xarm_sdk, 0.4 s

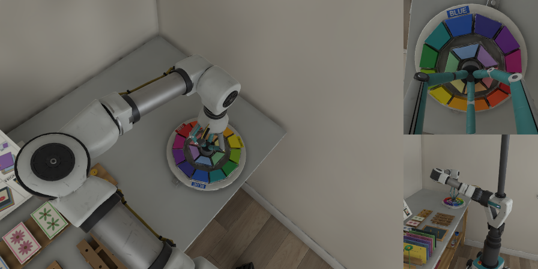R -47 -623 66, -1 0 -100, 31 -95 0, 10, tips 0 -12 198, 10 6 197, -10 6 198. Base. Camera 136 -305 818, -20 -42 -88, -95 31 7
arm.set_servo_cartesian([-47.2, -622.5, 65.8, -179.8, 0.5, 17.8])
arm.set_gripper_position(49)
arm.move_thumb(0.0, -12.0, 197.6)
arm.move_index(9.6, 5.7, 197.4)
arm.move_middle(-9.5, 5.9, 197.5)
base.move(0.0, 0.0, 0.0)

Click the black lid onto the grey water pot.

arm.set_servo_cartesian([-47.0, -624.0, 71.6, -179.7, 0.1, 17.8])
arm.set_gripper_position(0)
arm.move_thumb(0.0, -0.6, 194.2)
arm.move_index(-6.5, -4.4, 191.3)
arm.move_middle(6.3, -4.2, 191.4)
base.move(-0.1, 0.0, 0.0)
